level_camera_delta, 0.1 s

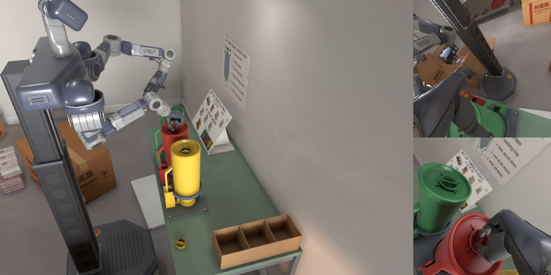R -152 796 1228, 3 100 3, 72 -4 70, 5, tips 10 33 123, 16 61 125, 7 44 74, -10 40 66, -21 39 59. L -282 730 1469, -7 100 6, 51 -1 86, 96, tips 15 36 106, 21 -130 107, 4 -131 108, -13 -131 105, -31 -125 84. Base. Camera 1779, 1 57 82, 100 -2 0

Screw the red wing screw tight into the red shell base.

R500500500500516500495t507515496i502487496m500500498r500500497l501500497 L500500500i500500500m500500499r501500500l500500500 B500500500
